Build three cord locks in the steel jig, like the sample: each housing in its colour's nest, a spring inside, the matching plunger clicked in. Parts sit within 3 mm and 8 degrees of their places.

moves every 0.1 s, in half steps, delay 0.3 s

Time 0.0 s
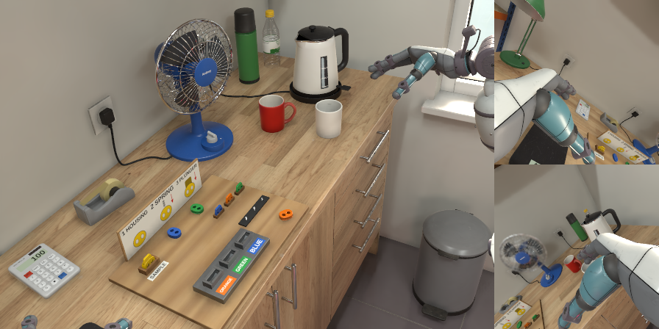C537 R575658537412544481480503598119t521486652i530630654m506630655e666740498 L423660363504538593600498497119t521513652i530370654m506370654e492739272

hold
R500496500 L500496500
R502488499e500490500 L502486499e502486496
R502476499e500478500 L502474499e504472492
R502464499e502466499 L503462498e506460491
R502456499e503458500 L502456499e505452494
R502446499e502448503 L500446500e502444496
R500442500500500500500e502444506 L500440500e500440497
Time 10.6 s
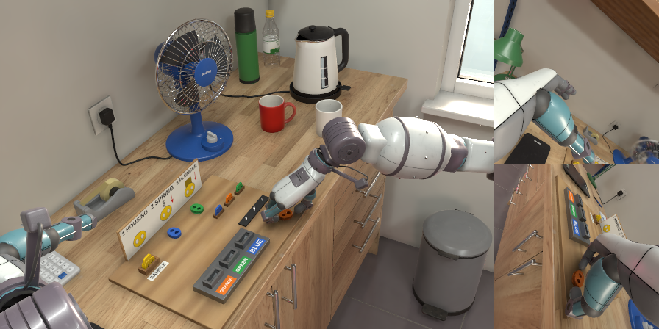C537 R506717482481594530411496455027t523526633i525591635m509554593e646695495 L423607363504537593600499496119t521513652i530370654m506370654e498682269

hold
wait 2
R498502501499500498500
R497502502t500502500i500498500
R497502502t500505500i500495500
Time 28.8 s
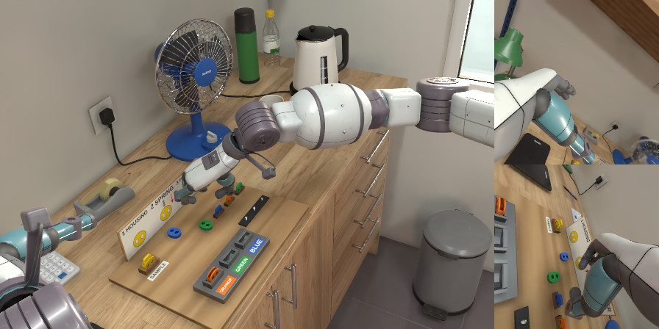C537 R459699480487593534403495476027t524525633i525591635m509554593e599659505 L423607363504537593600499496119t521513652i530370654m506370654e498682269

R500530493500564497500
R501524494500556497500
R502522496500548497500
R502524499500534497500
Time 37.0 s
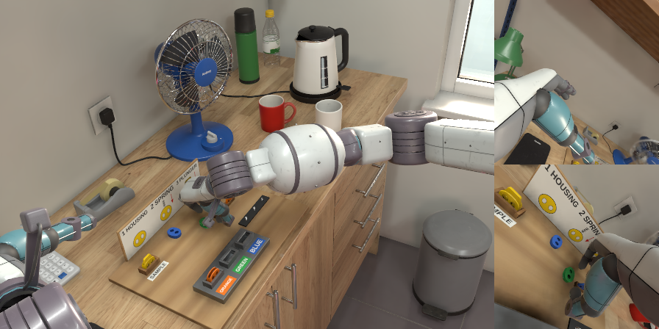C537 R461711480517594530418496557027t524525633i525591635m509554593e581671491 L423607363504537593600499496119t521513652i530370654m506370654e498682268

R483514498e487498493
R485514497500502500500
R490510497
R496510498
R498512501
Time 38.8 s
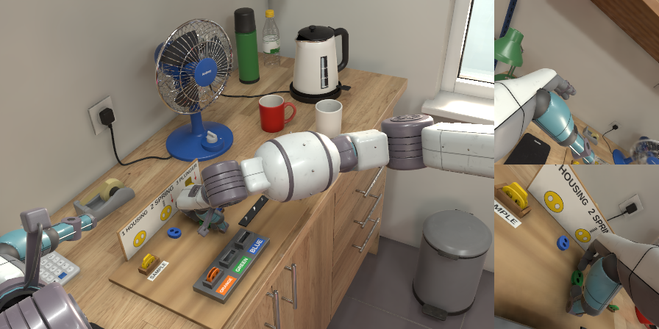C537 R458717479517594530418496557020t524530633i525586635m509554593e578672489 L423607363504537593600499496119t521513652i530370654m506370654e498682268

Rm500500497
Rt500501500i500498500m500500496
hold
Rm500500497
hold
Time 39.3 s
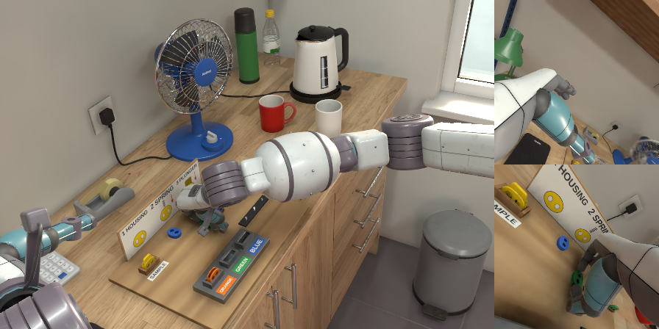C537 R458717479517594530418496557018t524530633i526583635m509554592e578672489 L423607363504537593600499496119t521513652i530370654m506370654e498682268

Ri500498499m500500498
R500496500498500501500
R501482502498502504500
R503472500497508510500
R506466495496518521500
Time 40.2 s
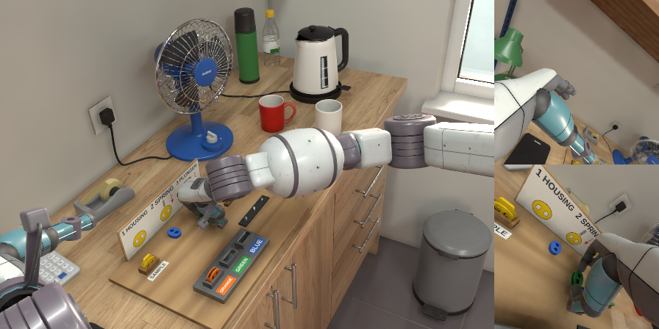C537 R459712478509596526424490564017t524531634i526583635m509554587e580672490 L423607363504537593600499496119t521513652i530370654m506370654e498682268

R525478461489542551500
R524482456489542551500
R525486453489542551500e511552474
R526490452489542551500e506554468
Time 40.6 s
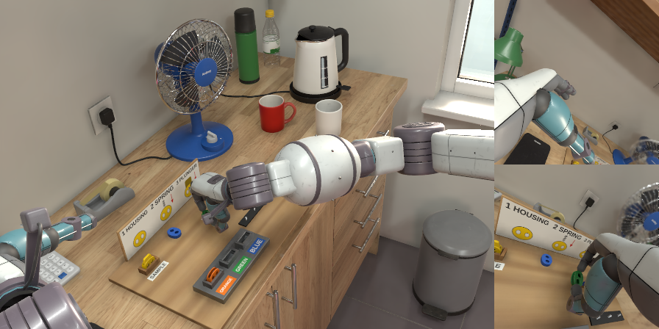C537 R461706472483596520448474581017t524531634i526583635m509554587e586678491 L423607363504537593600499496119t521513652i530370654m506370654e498682268

R525490453490542553500e501558459
R525494451490544553500t501502499i500498500e495562448
R524498449490544553500e491562442
R524500446489542551500e486564435
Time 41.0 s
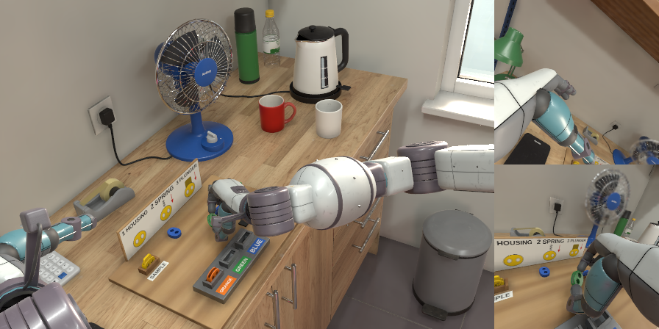C537 R465702463455587521484469594017t524531634i526583635m509554587e589689486 L423607363504537593600499496119t521513652i530370654m506370654e498682268

R523504447489542551500e488578419
R519504450489540549500e495598388
R518508454491538544500e505604368
R517512459492534539500e509594364
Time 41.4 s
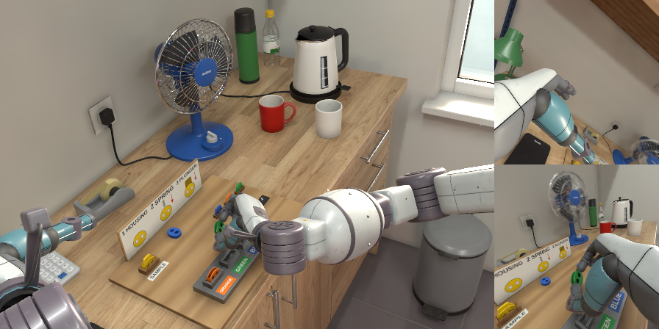C537 R469700454434568531521478595016t525532633i526583636m509554587e588701475 L423608363504537593600498496119t521513652i530370654m506370654e498682268

R511516469494526532500e512572387
R505522481499518521500e512550420
R502520493501510512500e509528456
R500514497501504504500
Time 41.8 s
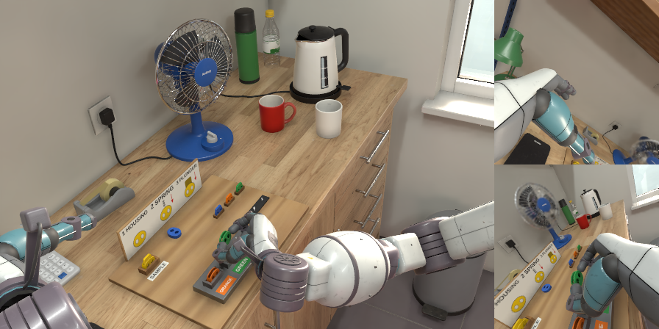C537 R472700446425550544548495588016t525532633i526583636m509554587e589720452 L423607363504537593600499496119t521513652i530370654m506370654e498682268

R500504500
hold
hold
hold
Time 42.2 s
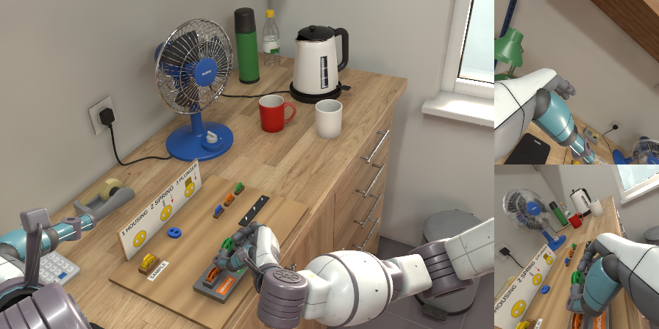C537 R473703444424544548553499585016t525532633i526583636m509554587e590727441 L423607363504537593600499496119t521513652i530370654m506370654e498682269

R500504500500498500500e507506492
R500508500500496500500e515512486
R502512499500494500500t499500500e519516483
R500510500500494500500e521516484
R501510502498494501500e519516483
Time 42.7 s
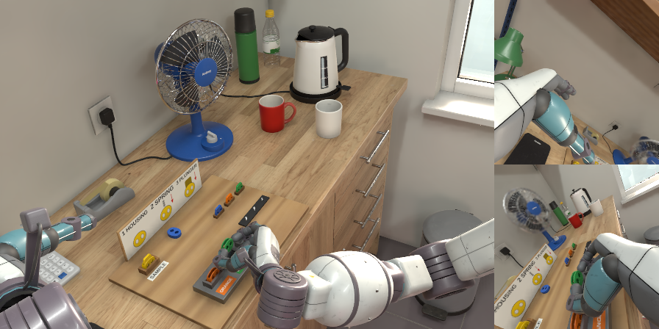C537 R473704444424544547552499585016t525532633i526583636m509554587e592728440 L423607363504537593600499496119t521513652i530370654m506370654e498682268

R501510502e519516483
R502510499501496502500e517516479
R502510499e513514477
R500508500e508508484
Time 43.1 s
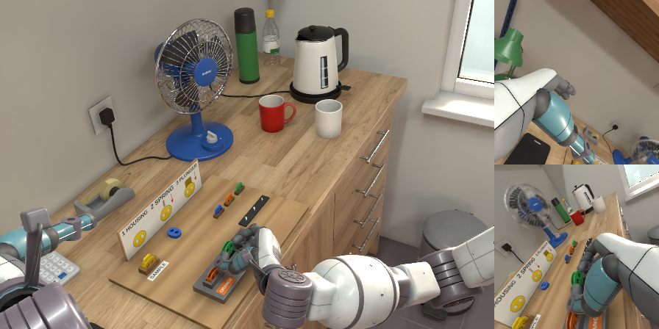C537 R473706444422544544549500587017t524532633i526583636m509554587e595730437 L423607363504537593600499496119t521513652i530370654m506370654e498682268

R500508500
R500508500
R502506499
hold
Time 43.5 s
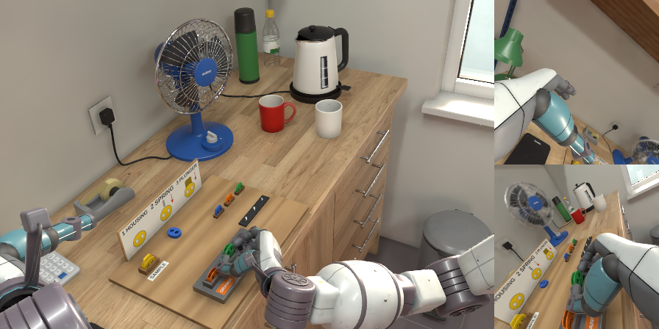C537 R473708444421544543548499588017t524532633i526583636m509554587e597733434 L423607363504537593600499496119t521513652i530370654m506370654e498682269

hold
R500500500
hold
hold
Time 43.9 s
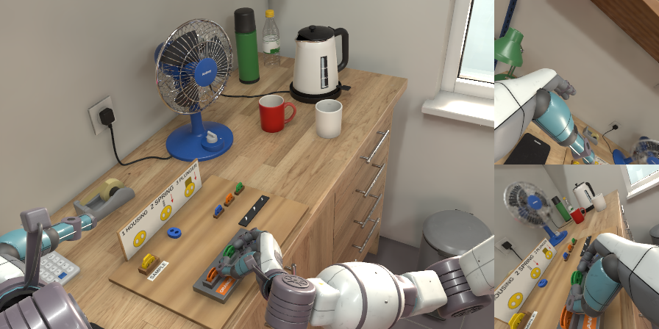C537 R473709444421544544548499588017t524532634i526583636m509554587e598734433 L423607363504537593600499496119t521513652i530370654m506370654e498682268

hold
Ri500499500
Rt500499500i500501500
hold
Rt500498500i500502500
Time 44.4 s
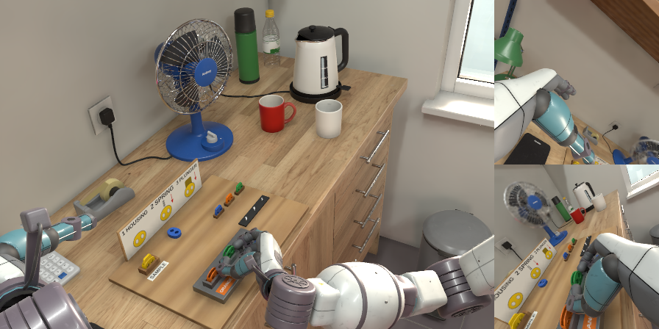C537 R473709444421544544548499588017t524532634i526582636m509554587e598734433 L423607363504537593600499496119t521513652i530370654m506370654e498682268

Rt500498500i500503500m500500501
Rm500500503
Rt501500500m500500504
Rt500501500m500500504
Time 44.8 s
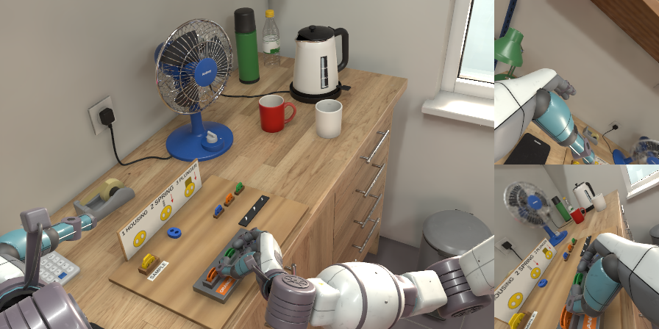C537 R473709444421544544548499588018t524530634i526584636m509554587e598734433 L423607363504537593600499496119t521513652i530370654m506370654e498682268

hold
R502498499m500500502
R506494498
R509490496t500497500i499503500
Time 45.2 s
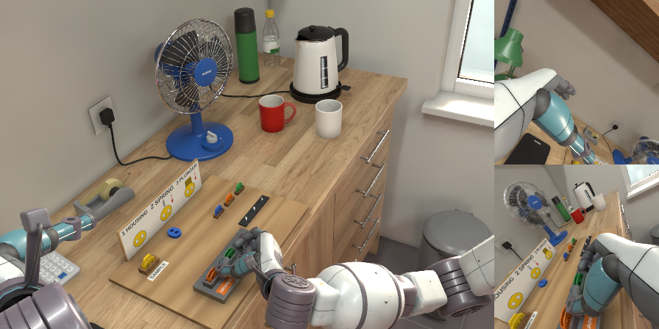C537 R473709444421544544548499588020t524529634i525586636m509554591e598734433 L423607363504537593600499496119t521513652i530370654m506370654e498682268

R514486492t500495500i499505500
R511482494499498496500
R501474502499490488500i500502499
R484470515498482481500e484480535
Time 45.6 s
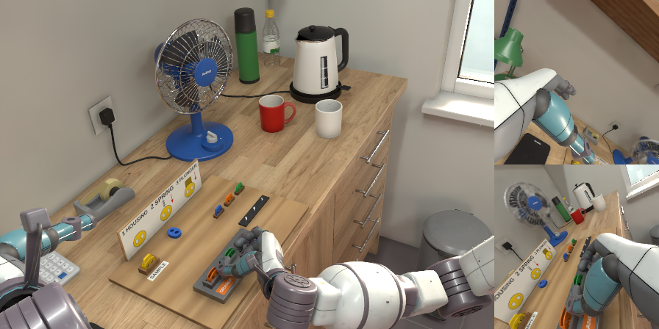C537 R474707443421544543548499588021t524529634i525587636m509554593e598734433 L423607363504537593600499496119t521513652i530370654m506370654e498682268

R465474527498474474500e478472547
R450484536496466468500e473466553
R437494543496460462500e468460557
R431500548496456458500e465454562
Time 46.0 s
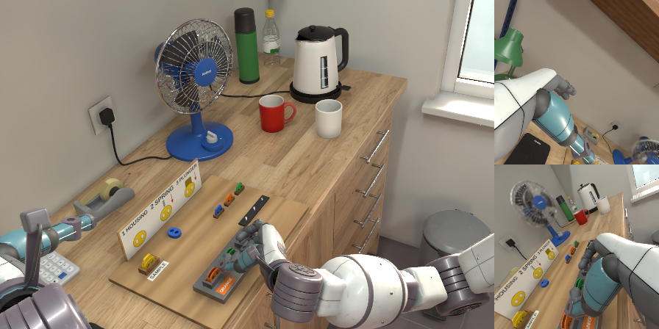C537 R474703443422549538542497591027t524525634i525591635m509554593e597732436 L423607362504537593600499496119t521513652i530370654m506370654e498682268

R428506548494454456500e461446560
R430512546496456458500e460444556
R433518544495458461500e459446549
R442522539495462464500e462450539
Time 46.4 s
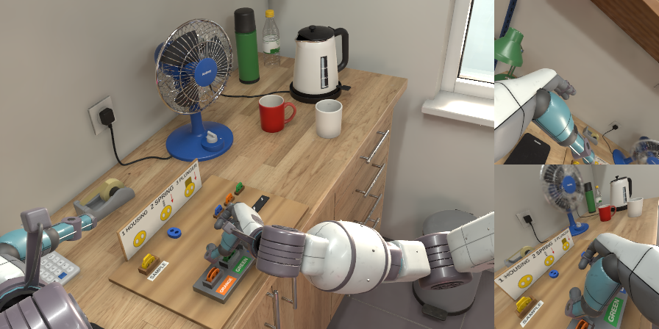C537 R463702451430569519517491598027t524525634i525591635m509554593e591724447 L423607363504537593600499496119t521513652i530370654m506370654e498682269

R450524531496466468500e465456530
R466524521497474477500e477468520
R483528511497486487500e493488510
R495522504499494496500
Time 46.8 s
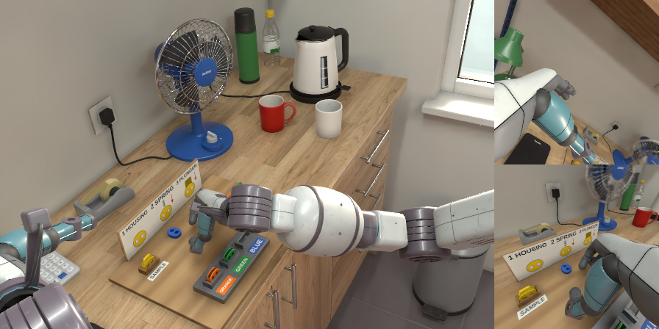C537 R451706459450586499487494599027t524525634i525591635m509554593e582713457 L423608363504537593600499496119t521513652i530370654m506370654e498682268

hold
hold
R500500500
hold
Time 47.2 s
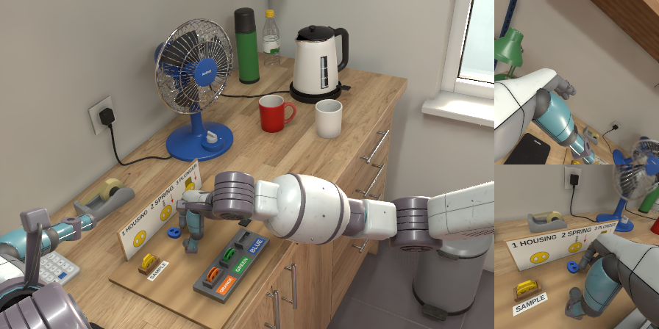C537 R446711461460591492474497597027t524525634i525591635m509554593e579709459 L423608363504537593600499496119t521513652i530370654m506370654e498682268

R498502501
R496502501
R491504502
R488504501
R488504504
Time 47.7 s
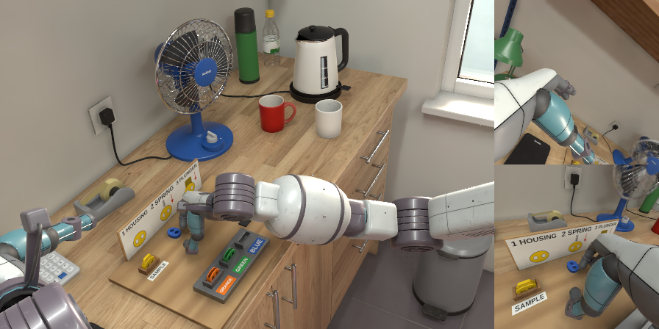C537 R446712461460591492474497597027t524525634i525591635m509554593e580710459 L423607363504537593600499496119t521513652i530370654m506370654e498682268

R488504504
R488504504500498500500
R488504501
R490504503
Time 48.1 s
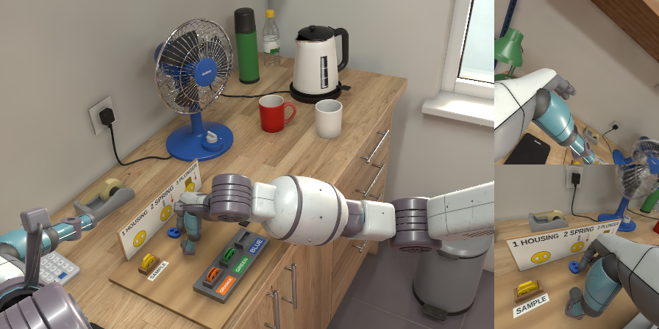C537 R444712462460591492474497597027t524525634i525591635m509554593e578709459 L423607363504537593600499496119t521513652i530370654m506370654e498682268

R490506503
R490506503
R493506500
R497508500
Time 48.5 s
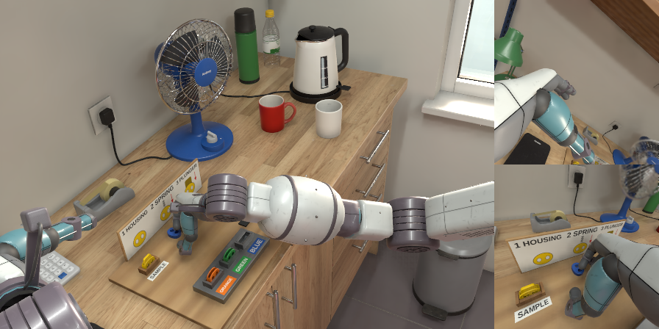C537 R442713462460591492473497596027t524525634i525591635m509554593e577708458 L423607363504537593600499496119t521513652i530370654m506370654e498682268

R502510499
R502512499
R500512500
R500500500
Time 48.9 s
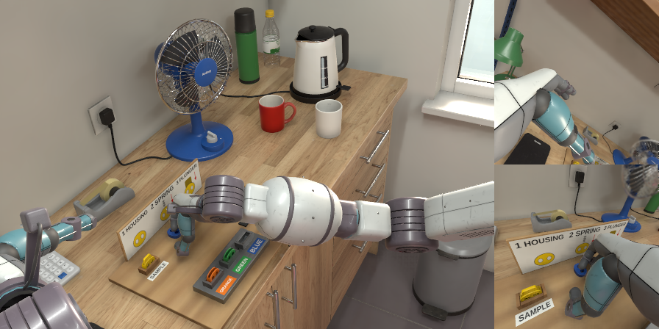C537 R441714463460591492473497596027t524525634i525591635m509554593e576708458 L423607363504537593600499496119t521513652i530370654m506370654e498682268

R500498500i499501501
hold
hold
hold
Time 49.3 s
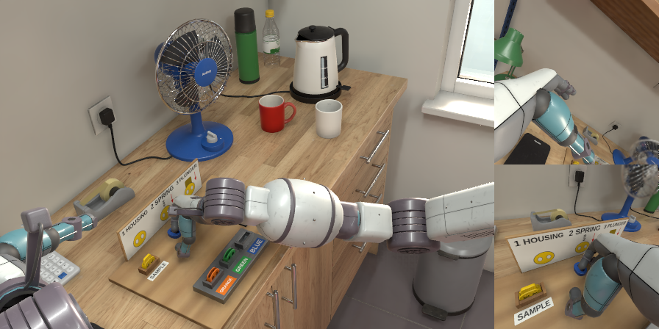C537 R441715463460591492473497596027t524525634i525590634m509554593e577709457 L423607362504537593600499496119t521513652i530370654m506370654e498682268

hold
hold
R505500496
R514502492
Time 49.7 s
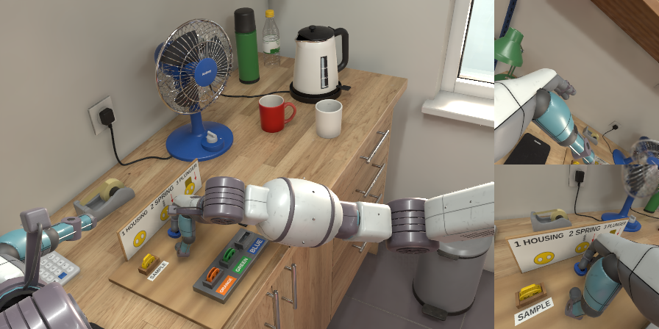C537 R441715463460591492473497596027t524525634i525591635m509554593e577709457 L423607363504537593600499496119t521513652i530370654m506370654e498682268

R525502486
R531500481
R536500478
R539502478
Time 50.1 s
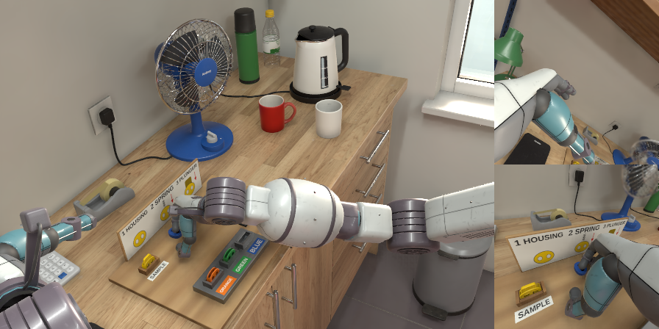C537 R442715462460591492473497596027t524525634i525591635m509554593e577709457 L423607363504537593600499496119t521513652i530370654m506370654e498682268

R534502482500500500500
R526502485
R516500491
hold
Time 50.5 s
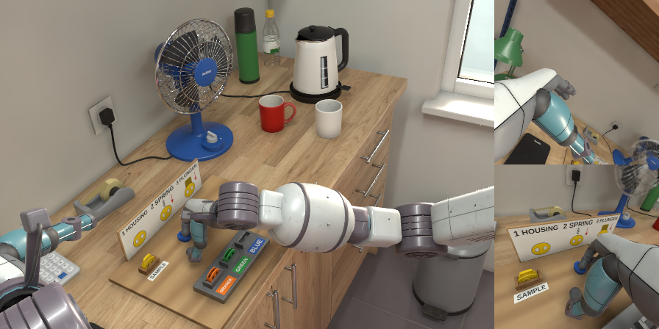C537 R449715458460591492473497596027t524525634i525591635m509554593e582713457 L423607363504537593600499496119t521513652i530370654m506370654e498682268

hold
R500502500
hold
R500500500
